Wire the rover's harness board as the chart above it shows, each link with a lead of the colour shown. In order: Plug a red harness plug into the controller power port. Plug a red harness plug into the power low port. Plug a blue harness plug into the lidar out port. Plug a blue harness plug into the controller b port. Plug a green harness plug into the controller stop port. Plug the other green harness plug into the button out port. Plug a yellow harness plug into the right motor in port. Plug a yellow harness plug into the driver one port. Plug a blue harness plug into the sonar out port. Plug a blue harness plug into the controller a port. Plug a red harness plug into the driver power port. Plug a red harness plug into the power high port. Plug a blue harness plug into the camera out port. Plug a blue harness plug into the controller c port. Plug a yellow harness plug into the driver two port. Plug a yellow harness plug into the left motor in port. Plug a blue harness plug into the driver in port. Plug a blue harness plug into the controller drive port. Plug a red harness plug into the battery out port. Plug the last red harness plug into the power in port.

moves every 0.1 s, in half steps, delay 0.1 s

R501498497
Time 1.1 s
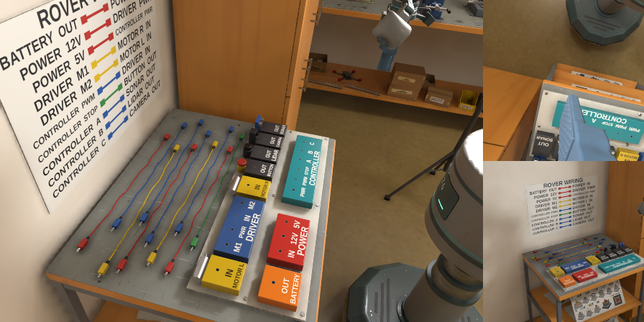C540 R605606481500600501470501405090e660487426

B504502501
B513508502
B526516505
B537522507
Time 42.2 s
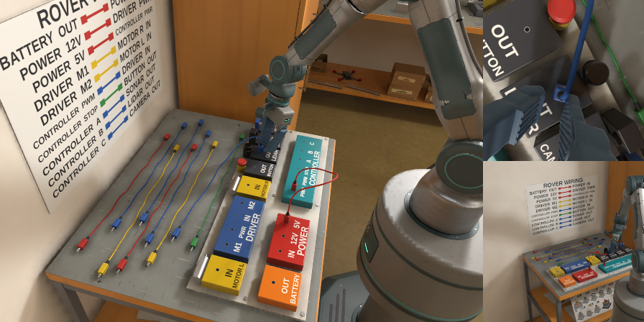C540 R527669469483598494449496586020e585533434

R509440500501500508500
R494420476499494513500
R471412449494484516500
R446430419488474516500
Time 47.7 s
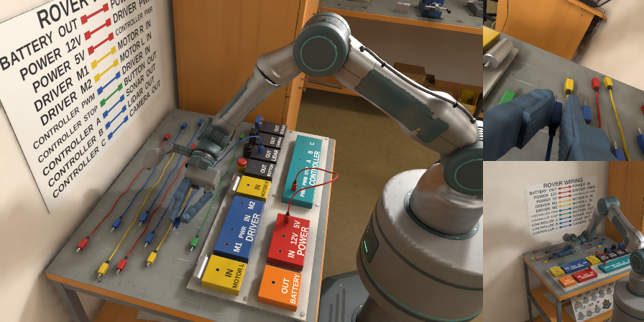C540 R469669390468540414405486529011e547569426

R502470510502500505500
R505442522508500512500
R509414535518496525500
R512402543528490538500
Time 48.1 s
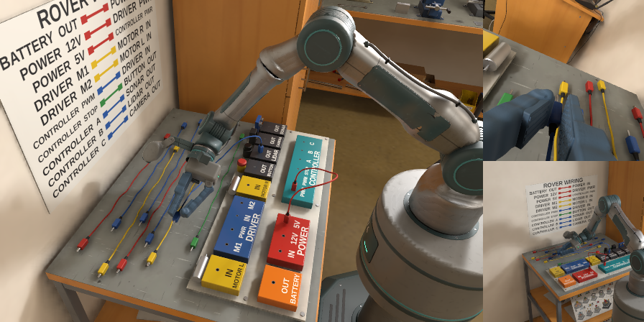C540 R469663392466541415406481529011e549565426

R519398548534486546500
R527402551539484548500
R539412559541484547500
R552422562544482544500
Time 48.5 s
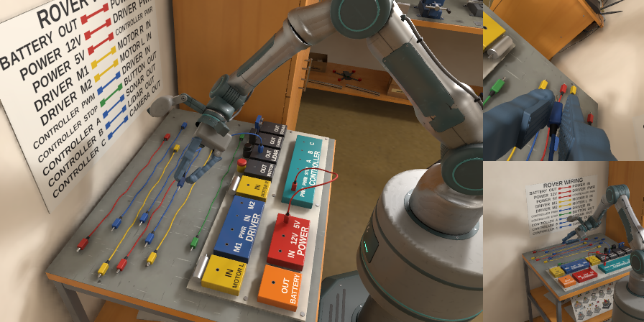C540 R473642402458548423416447512011e564546426

R567438567545482541500
R577452569548480540500
R586468569551478536500
R591480567551478532500
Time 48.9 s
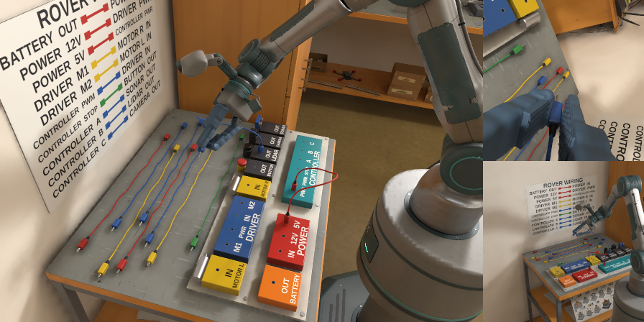C540 R489628419450559437441423475012e587528423

R594490568552476529500
R594496568553474527500
R594498568554472522500
R596500569555472519500
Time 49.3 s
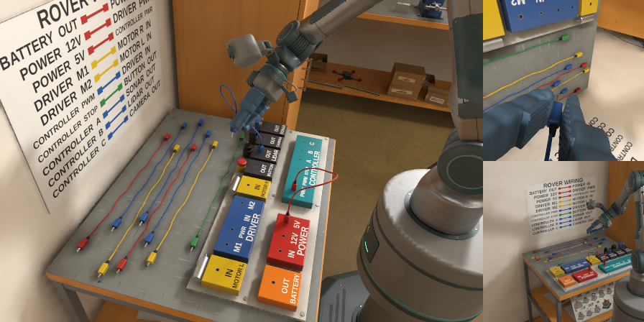C540 R508626433445569453466430437012e604520419

R597502571556472517500
R597506571557472514500
R597510571557472510500
R600514572554472504500
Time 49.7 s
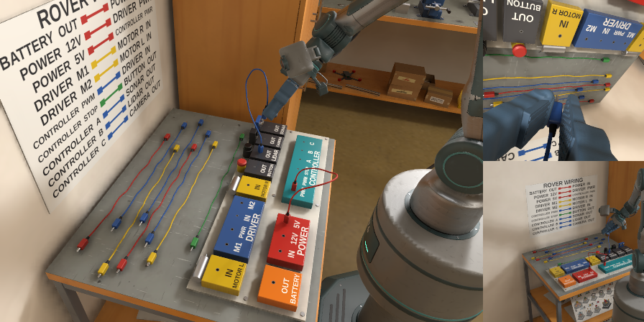C540 R529627448443577471490459409012e617516414

R602528571549472498500
R598548568542472492500
R585576558532470488500
R570598545521466484500
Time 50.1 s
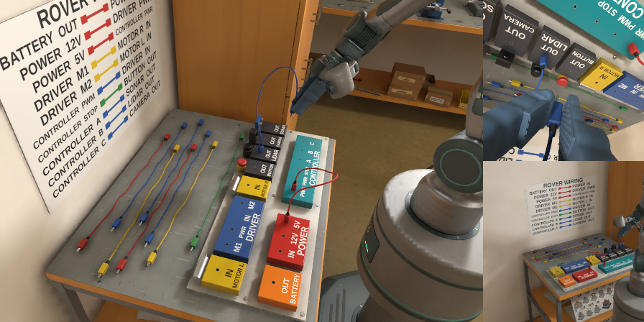C540 R548633461447584486509489401012e622515413

R550610528512466484500
R530610513506468484500
R516590502498478486500
R507562497493490490500
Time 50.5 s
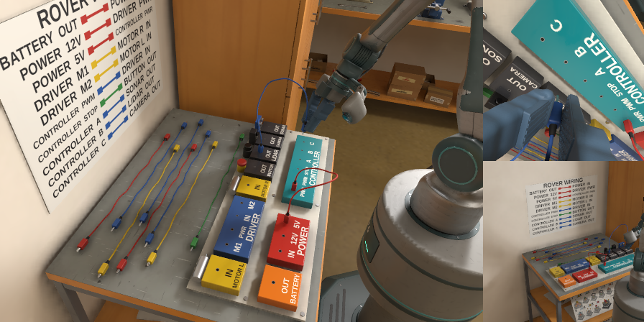C540 R558655468459590484533498406011e613521430

R503530497
hold
R501498497
hold
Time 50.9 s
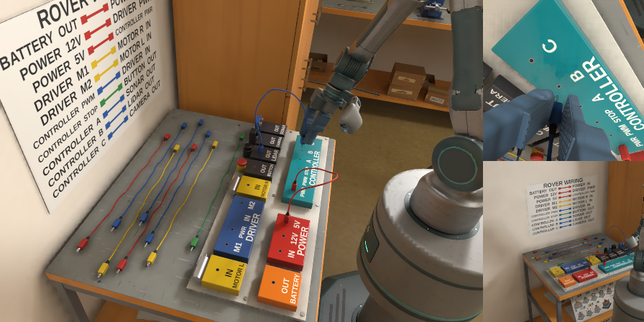C540 R559663468464591479537493407011e609525437

hold
R502498499
hold
hold
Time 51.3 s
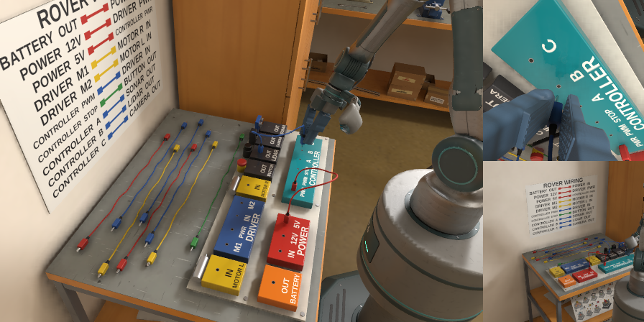C540 R559663468464591479537493407011e609525438

hold
hold
hold
hold
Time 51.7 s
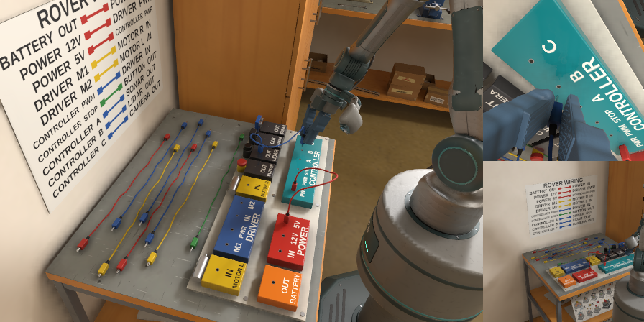C540 R559663468464591479537493407011e609525438

R504502498
R504506498
R504508498
R504508498
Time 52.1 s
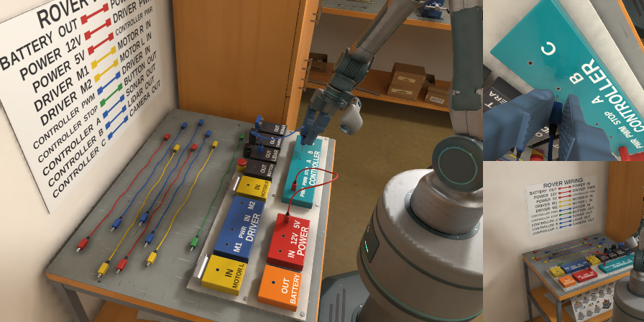C540 R560665468464591479536493407011e608526439

R504508498
R502508499
R501508497
R501508497
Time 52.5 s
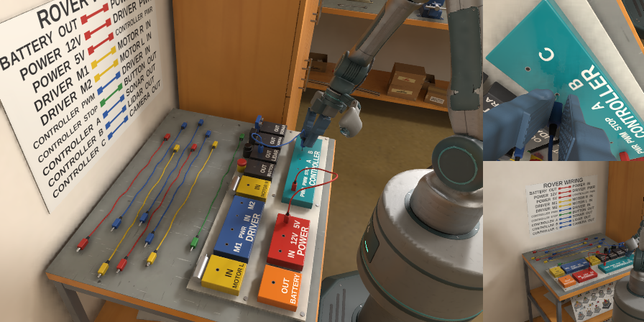C540 R560667469464591479536493407011e607527440

R501508497
R503510497502500495500
R505510498506500484500
R505506498508498474500
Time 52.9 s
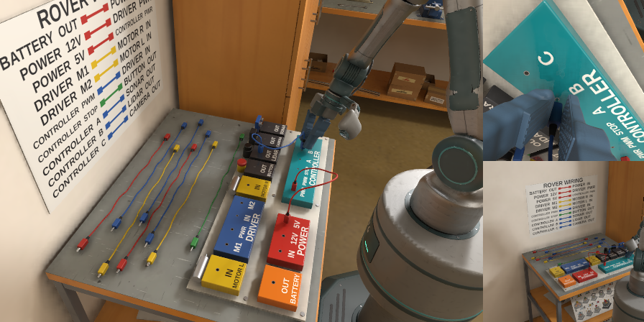C540 R560669469466592480536493407011e606527440

R507506497510498469500
R505508498510498474500
R504512498
R503516497
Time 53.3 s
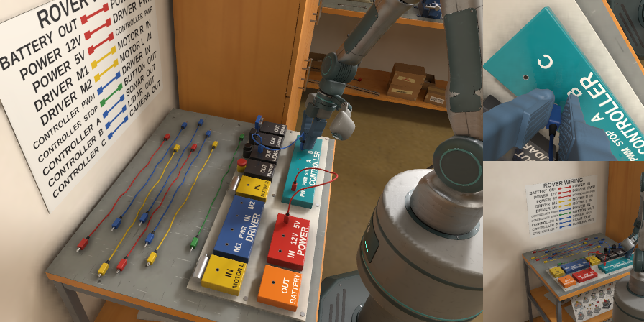C540 R561669469482597486536493407011e603526437

R503516497
R503512497
hold
hold
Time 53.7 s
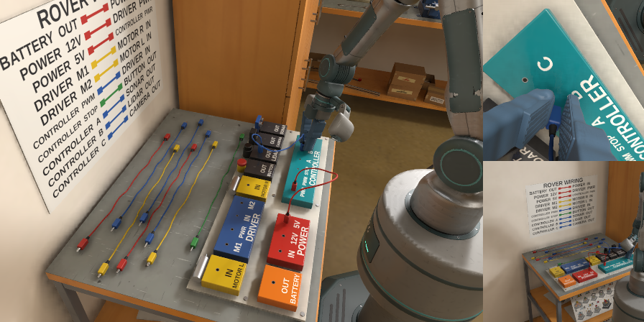C540 R561670469483598487536494407011e602527437

R501506497
R501500497500500496510
R503498497501500497509
hold
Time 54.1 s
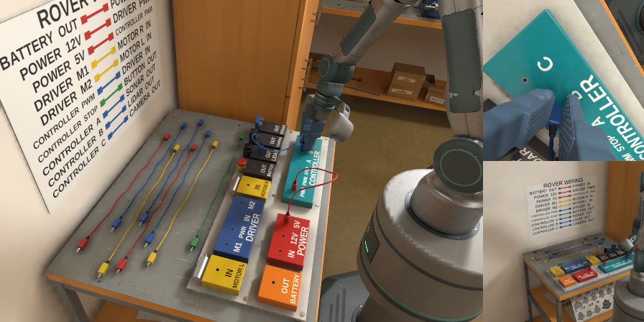C540 R561670469484598487536493407012e602527437

R501498497
R501496497
R507488497
R514478498500500500506
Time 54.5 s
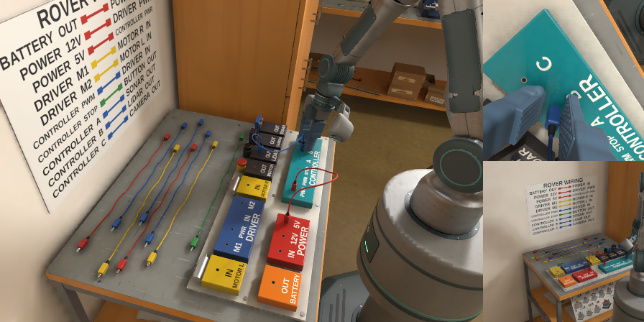C540 R561670469484598487536493407020e602527437

R519458503503504503500
R518438507507510506500
R515410515512520508500
R503392523514526507500
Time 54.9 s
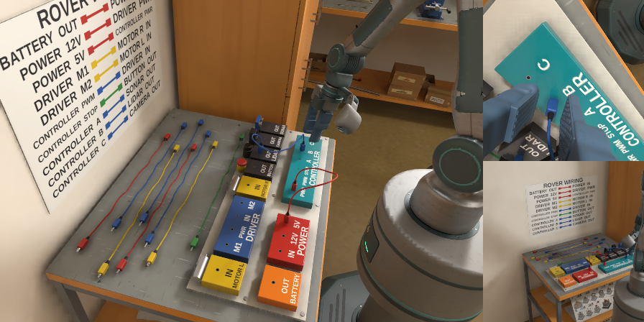C540 R565660470481598491531498405026e609522431

R468392532512526508500
R429408538509524505500
R397442539502522499500
R378474537496520495500
